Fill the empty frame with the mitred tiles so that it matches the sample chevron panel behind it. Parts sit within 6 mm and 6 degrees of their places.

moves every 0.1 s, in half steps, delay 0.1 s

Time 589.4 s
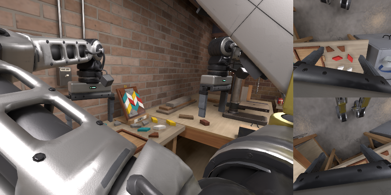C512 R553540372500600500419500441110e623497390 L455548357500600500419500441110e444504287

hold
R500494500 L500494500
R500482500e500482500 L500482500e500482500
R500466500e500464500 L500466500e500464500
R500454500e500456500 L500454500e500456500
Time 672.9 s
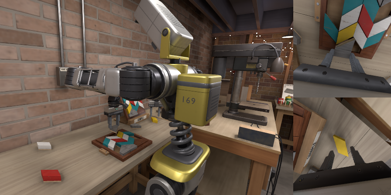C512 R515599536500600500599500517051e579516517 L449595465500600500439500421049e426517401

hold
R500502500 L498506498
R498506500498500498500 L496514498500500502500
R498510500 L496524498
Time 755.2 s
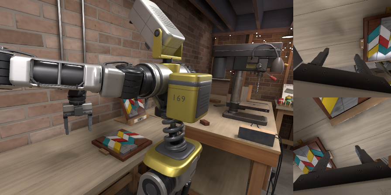C512 R489577502500600499572501569080e555505525 L424576403500600500587500550080e413507333

hold
hold
hold
hold
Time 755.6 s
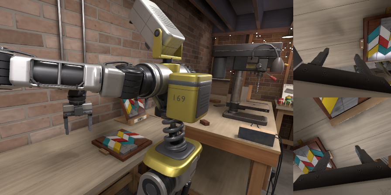C512 R489577502500600499572500569080e555505525 L424576403500600500587500550080e413507333

hold
hold
hold
hold
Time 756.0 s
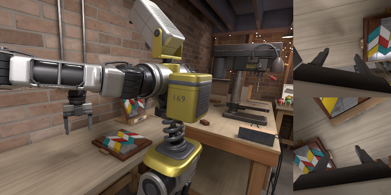C512 R489577502500600499572501569080e555505525 L424576403500600500587500550080e413507333

done
